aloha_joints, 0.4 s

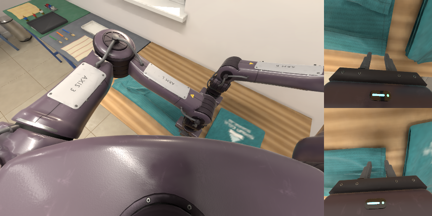R joints 95 51 -118 109 -66 -5 1, 426 -238 80, 0 0 -100, -58 -82 0, 37. L joints 90 -14 -111 101 -69 -4 170, 256 -113 80, -1 0 -100, -57 -82 0, 38. Torso joints 753. Base. Camera 117 0 663, 44 2 -90, 4 -100 0
[1.578, -0.247, -1.945, 1.765, -1.199, -0.062, 2.960, 0.35, 1.655, 0.895, -2.056, 1.897, -1.156, -0.083, 0.014, 0.34, 0.753, 0.000, 0.000, 0.000]

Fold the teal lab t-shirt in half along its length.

[1.472, -0.254, -1.968, 1.694, -1.212, -0.140, 2.907, 0.35, 1.608, 0.884, -2.096, 1.864, -1.080, -0.125, -0.023, 0.34, 0.754, 0.000, 0.000, 0.000]
